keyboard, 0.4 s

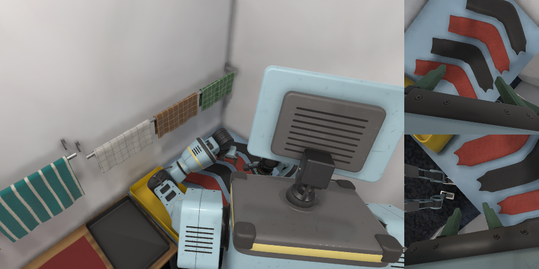R 262 985 663, -19 98 -7, -29 1 96, 48. L 121 936 791, 9 96 28, 96 0 -30, 110. Base. Camera 1099, 2 70 72, 100 -2 0

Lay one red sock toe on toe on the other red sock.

B 18 -15 -0.5
